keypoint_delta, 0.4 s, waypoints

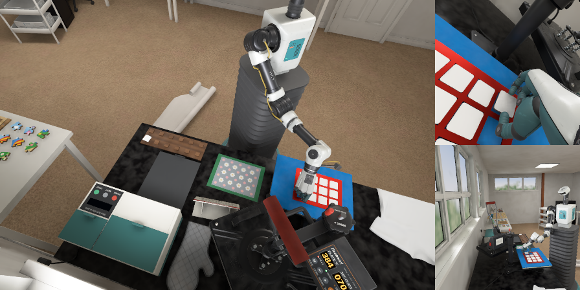R 451 1008 417, 0 100 0, -30 0 -95, 22, tips 17 21 107, 17 71 108, 6 45 64, -10 42 57, -22 42 52. Base. Camera 1124, 4 83 56, 100 -4 0

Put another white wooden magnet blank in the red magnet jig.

R496503500500499489510500518t500503498i500496499m500500500r500500500l500500500 B500500500
